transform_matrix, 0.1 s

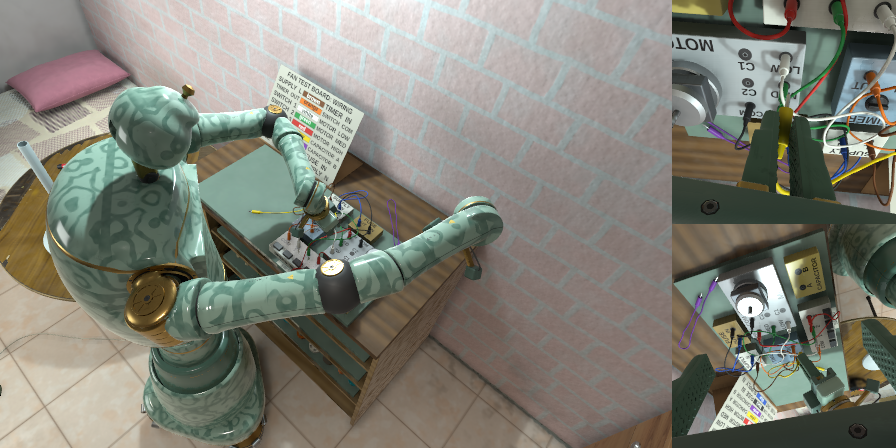R 595 -182 1177, -18 34 -92, -89 -46 1, 110. L 458 78 981, 33 14 -94, -38 92 0, 10. Base. Camera 207 -653 1948, 22 60 -77, 96 -26 7
right matrix: 0.421 -0.888 -0.184 0.595 -0.819 -0.460 0.344 -0.182 -0.390 0.005 -0.921 1.177; gripper: 0.110
left matrix: -0.865 -0.381 0.325 0.458 -0.356 0.924 0.136 0.078 -0.353 0.002 -0.936 0.981; gripper: 0.010
base: 0.000 0.000 0.000

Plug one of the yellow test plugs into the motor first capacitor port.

right matrix: 0.421 -0.888 -0.184 0.594 -0.818 -0.460 0.345 -0.182 -0.391 0.005 -0.921 1.177
left matrix: -0.802 -0.352 0.483 0.486 -0.302 0.936 0.181 0.050 -0.515 0.000 -0.857 0.964; gripper: 0.000
